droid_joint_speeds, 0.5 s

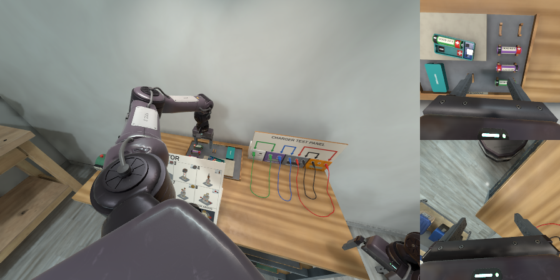R joints 26 -7 8 77 -40 -106 35, 563 -173 82, 0 0 -100, 0 100 0, 110. L joints 91 74 -117 65 -66 11 121, 423 600 88, 0 -1 -100, -62 79 0, 80. Torso joints 839. Base. Head 55 43. Camera 103 72 705, 42 60 -68, 82 -57 0

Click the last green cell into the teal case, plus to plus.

[-0.01, 0.00, 0.00, 0.01, 0.00, 0.00, 0.00, 0.00, -0.31, -0.26, -0.03, -0.69, 0.17, 0.38, -0.17, 0.27, 0.000, 0.000, 0.000, 0.000, 0.00, 0.00]
